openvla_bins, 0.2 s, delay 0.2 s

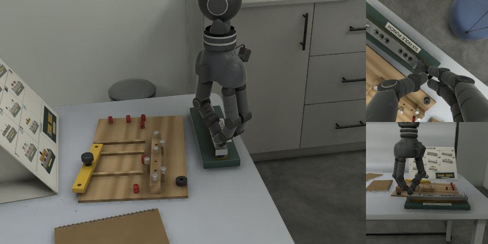R 74 17 948, 4 88 48, 67 34 -67, 0, tips 0 -9 173, 15 12 178, -15 12 177. Camera 553, -3 -88 -48

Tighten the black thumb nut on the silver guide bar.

128 129 127 126 78 101 12 128 128 128 128 128 128 128 128 128
